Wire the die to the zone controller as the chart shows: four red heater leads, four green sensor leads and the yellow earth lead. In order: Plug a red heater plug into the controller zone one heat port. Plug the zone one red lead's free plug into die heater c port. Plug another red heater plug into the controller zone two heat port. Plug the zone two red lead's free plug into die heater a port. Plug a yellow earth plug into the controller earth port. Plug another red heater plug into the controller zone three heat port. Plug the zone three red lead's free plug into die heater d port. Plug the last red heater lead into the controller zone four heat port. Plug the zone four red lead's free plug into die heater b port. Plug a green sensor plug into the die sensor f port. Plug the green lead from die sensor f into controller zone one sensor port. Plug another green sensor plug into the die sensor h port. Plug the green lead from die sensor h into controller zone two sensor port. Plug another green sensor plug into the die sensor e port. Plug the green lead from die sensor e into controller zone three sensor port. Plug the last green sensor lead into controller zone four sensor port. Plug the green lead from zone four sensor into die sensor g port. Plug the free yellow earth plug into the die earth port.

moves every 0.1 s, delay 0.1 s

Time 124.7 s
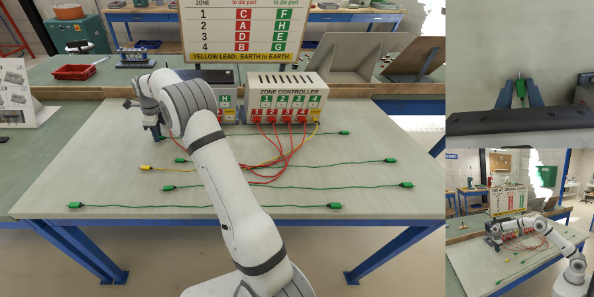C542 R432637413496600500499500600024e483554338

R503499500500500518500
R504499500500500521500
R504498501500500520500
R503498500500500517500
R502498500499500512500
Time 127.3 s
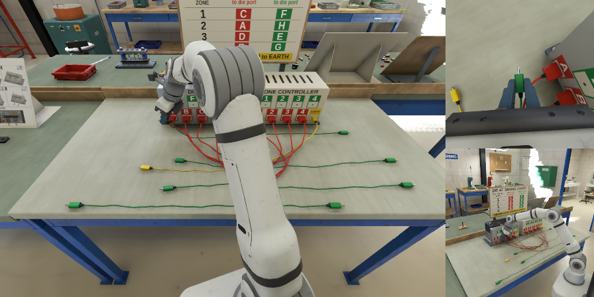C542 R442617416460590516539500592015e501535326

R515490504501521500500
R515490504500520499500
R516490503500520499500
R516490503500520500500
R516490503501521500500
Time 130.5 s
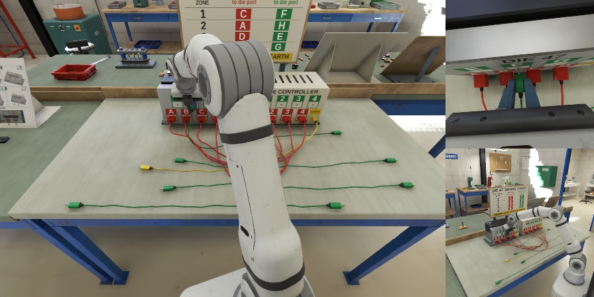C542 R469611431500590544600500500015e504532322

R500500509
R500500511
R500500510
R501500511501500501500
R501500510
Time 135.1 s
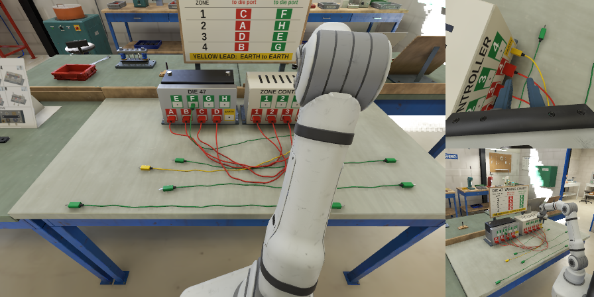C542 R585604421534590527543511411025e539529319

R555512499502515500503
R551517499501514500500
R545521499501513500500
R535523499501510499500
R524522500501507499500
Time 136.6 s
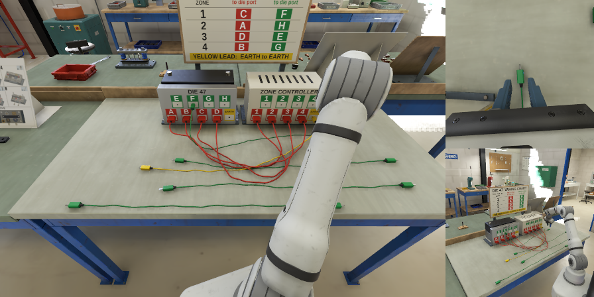C542 R619624421541590516509514401028e555541332

R504523503
R504520503
R504517503
R503512502
R502508501
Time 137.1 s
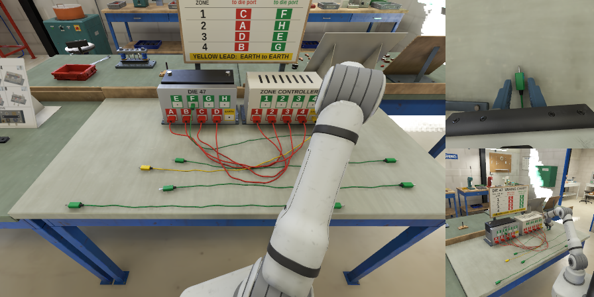C542 R621635422541590516508514401028e557546336

hold
hold
hold
R500500500500500500472
hold
hold
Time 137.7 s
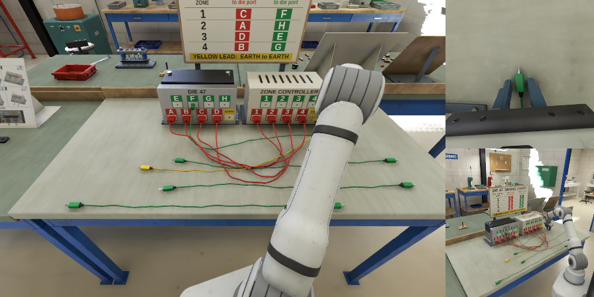C542 R621636423541590516508514401025e558547337

hold
hold
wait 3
R500494500
R500487500
R499475500500499500500
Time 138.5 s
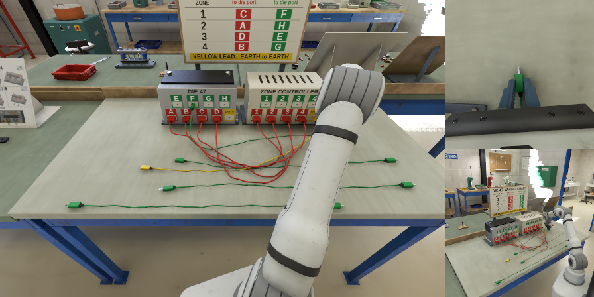C542 R621636423541590516508514401015e558547337

R496466499500498500500
R489458500500494500500
R482456500500490500500
R475459500500486500500
R470464500500482500500
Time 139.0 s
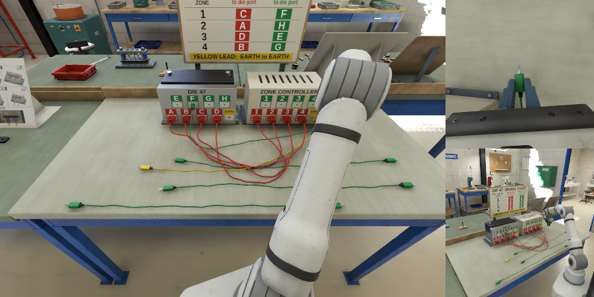C542 R618621423540590518514514402015e554540331

R466473500499480500500
R465480500499480500500
R465487500499480500500
R465491500500480500500
R465494500500480500500
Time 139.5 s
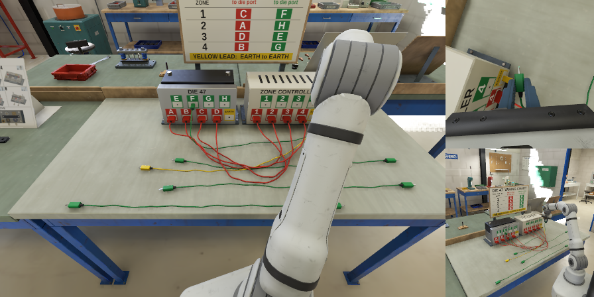C542 R601605423532590530547513413015e546532322

R465496500500480500500
R464497500499480500500
R464497499499481500500
R464497499499480500500
R464496499500480500500
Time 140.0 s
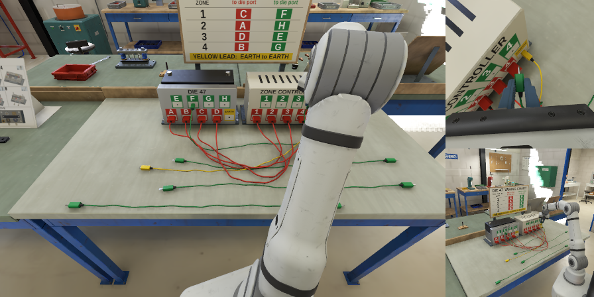C542 R583603422521590539574512434015e540527315

R465497499500480500500
R464496499500480500500
R464497499500480500500
R464496499500480500500
R464497498500480500500
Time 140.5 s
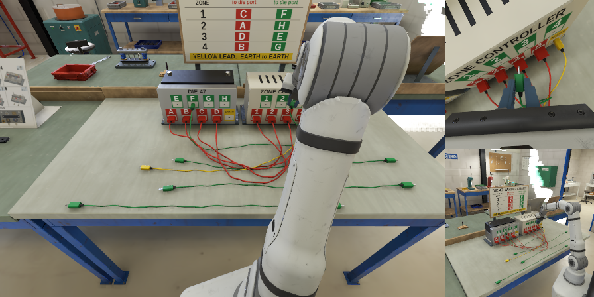C542 R566602422508590543591511461015e536524310

R465498498500480500500
R468499500500482500500
R472502502500485500500
R480509506500489500500
R488515509500493500500
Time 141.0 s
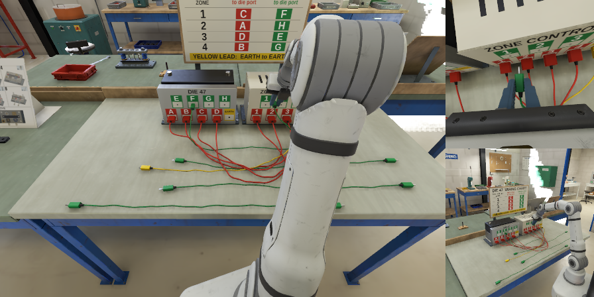C542 R549601422494590544599510493015e533523309

R495519511
R498519511
R500514509
R500509506
R500504503
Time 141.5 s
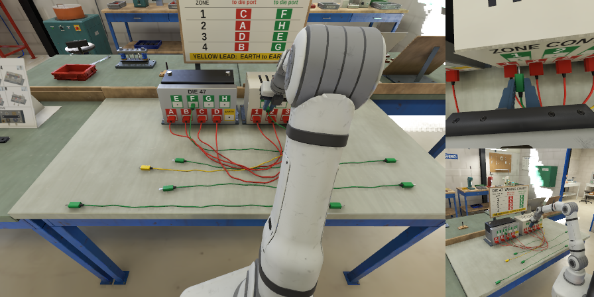C542 R544609427491590543599510501015e533526315

hold
hold
hold
R501500501500499500500
R501500503
R501500505499499500500
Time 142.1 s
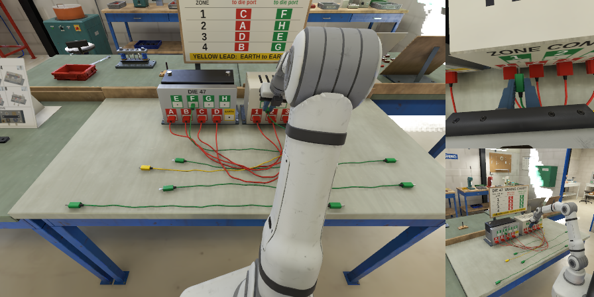C542 R545611428490590543599510502015e533527316

R500500505
R500500506
R500499506
R500500507
R500500508
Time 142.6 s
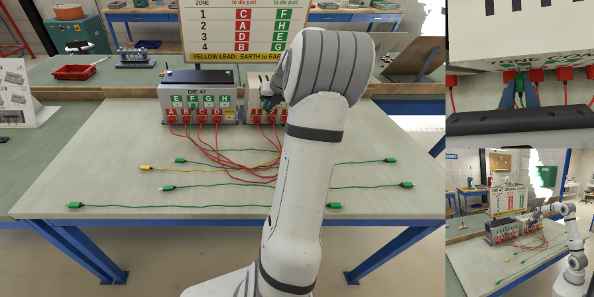C542 R545611431490590542599510502015e534528319

R501500509
R501500511
R501500510
R500500511
R500500510
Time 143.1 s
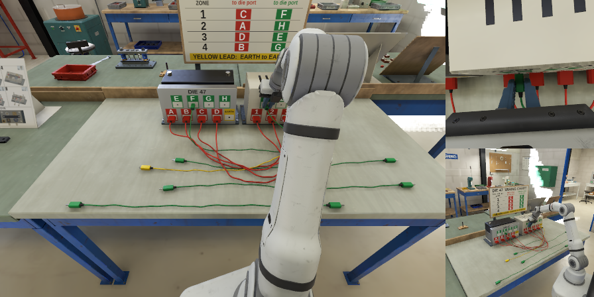C542 R545610434490591541599510503015e534530322

R500500507
R500500504
R501500501
R501500499
R500500498
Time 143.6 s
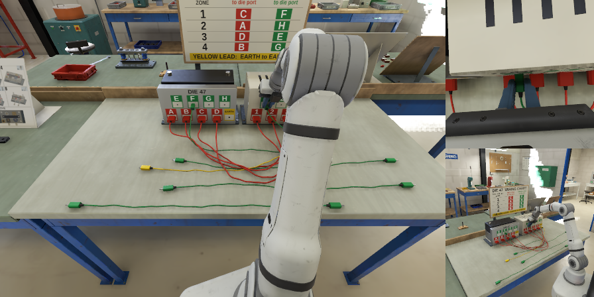C542 R545611434490590542599510503015e534530322

hold
hold
R500500498500500500510
hold
hold
hold
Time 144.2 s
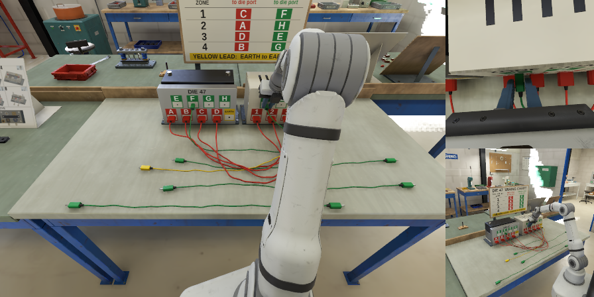C542 R545611433490590543599510502018e534529321

R501499500
R501496499
R500493496
R500487492
R500481488
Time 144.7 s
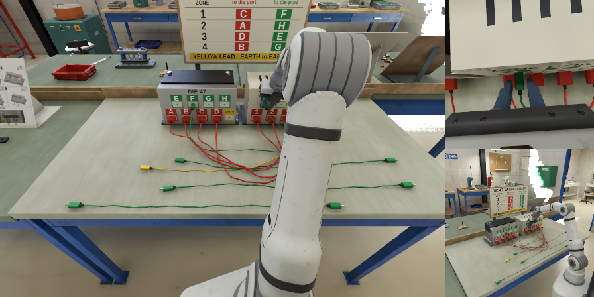C542 R545609432490590543599510502025e534529320

R499477482499499500500
R495477476499498500500
R488481473500494500500
R479487474500490500500
R470496476500486499500
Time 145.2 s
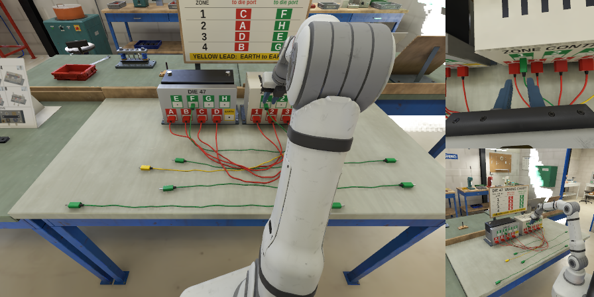C542 R543599423489590542599510506025e532524310

R464502478500483499500
R460505479500481499500
R460505479500481499500
R459506479500481499500
R460506479500481499500
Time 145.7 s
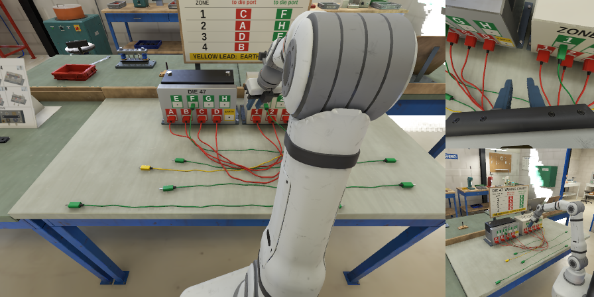C542 R527599413480590538595508531025e528521301

R460506479500481499500
R460505479501481499500
R460505479501481499500
R460506479501481499500
R460506479500481499500
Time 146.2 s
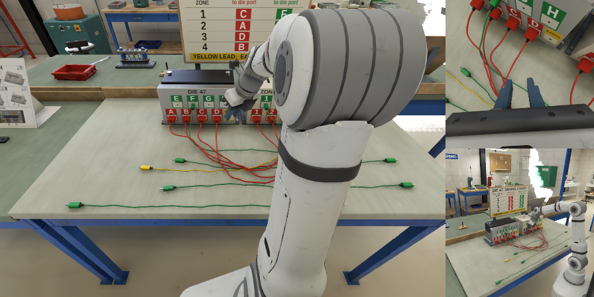C542 R505603401470590530577505563025e525519295

R460505479501481500500
R461505479501480500500
R461505479501480500500
R460506478501481499500
R461506479501481499500
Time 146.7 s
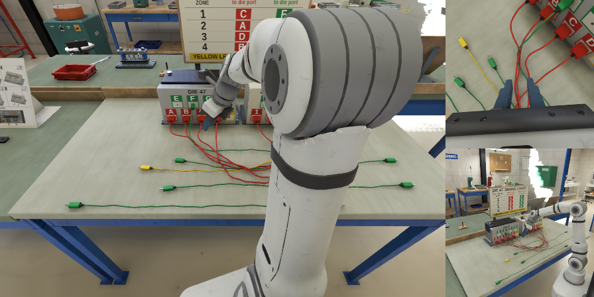C542 R484606390463591520552502586025e522519293

R463507480501482500500
R467509482501484500500
R474513486501488500500
R482515490500491500500
R491514495
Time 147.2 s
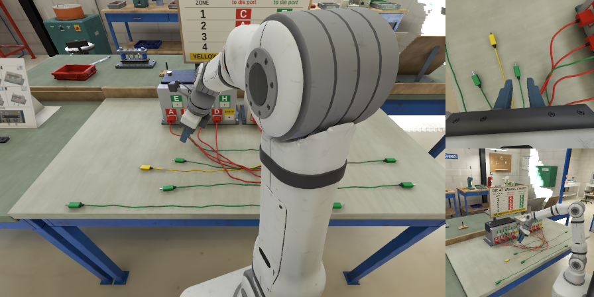C542 R467610381460591511525500597025e518519294

R497511498
hold
hold
hold
R500503501500497501500
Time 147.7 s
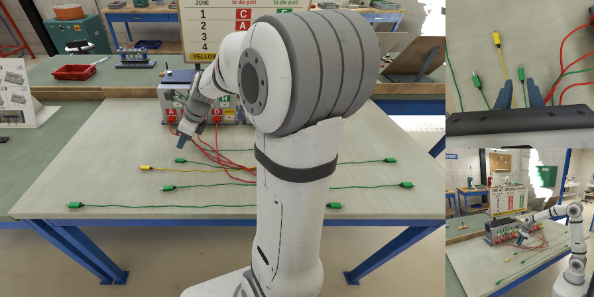C542 R465615379459591509521500598025e517520296

R500507503500495501500
R499514504500494500500
R497520503500495500500
R495525501500497500500
R494527501
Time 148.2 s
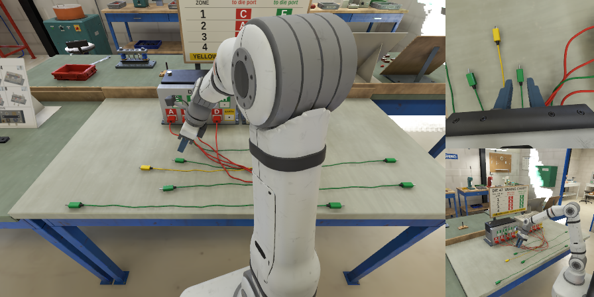C542 R464621380458590505514500599025e516521300

R494526501
R494525501
R495522501
R496518500
R497512500
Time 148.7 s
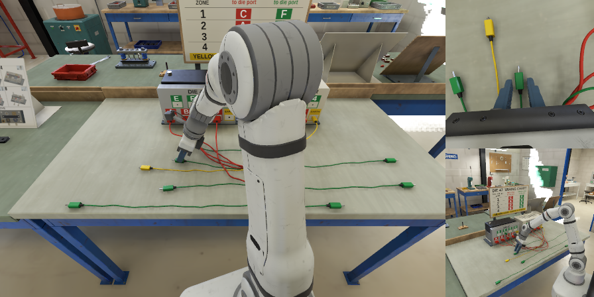C542 R461633381458591505513500599025e512524308

R498508500
R499504500
hold
hold
R500499500500500500475
hold
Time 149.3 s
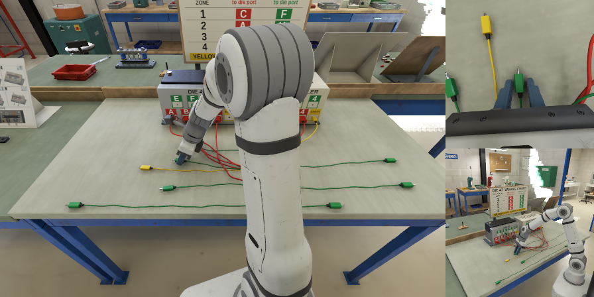C542 R460637381458591505513500599025e511525310

hold
R500500500
hold
hold
R500494500
R500487500
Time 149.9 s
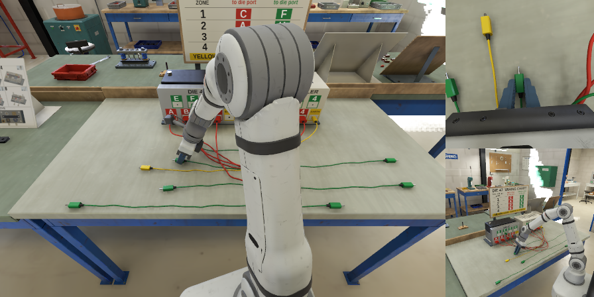C542 R460637381458591505513500599015e511525310

R500475500
R501467500
R503461502500502500500
R505460505500504500500
R509465509500509500500
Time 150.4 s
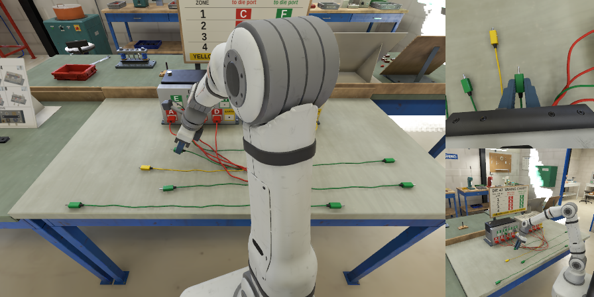C542 R461624381458591506514500599015e514522304

R513472514500514500500
R517480517500517500500
R518485520500519500500
R519489520500520500500
R520491521500521500500
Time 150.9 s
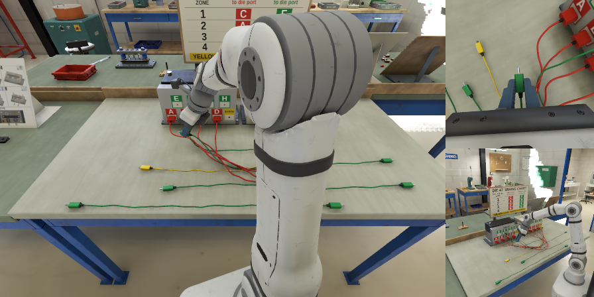C542 R468610389461590517541500591015e517520298

R520492520500520500500
R520493520500520500500
R520493520500520500500
R520493520500520500500
R520494520500520500500
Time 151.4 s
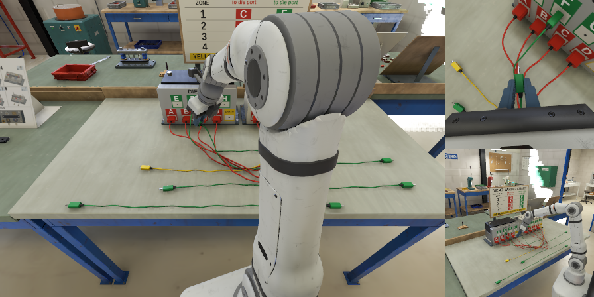C542 R478607399468590528568501574015e519520298

R521495519500520500500
R521495519500520500500
R521494519500520499500
R521495519500521499500
R520495519501521500500
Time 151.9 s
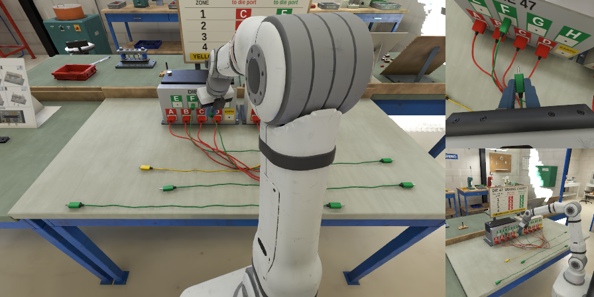C542 R489603410481591538590501543015e519521301

R520495519501520500500
R520495519500519500500
R519498519500518500500
R517502518500516500500
R512508517500512500500
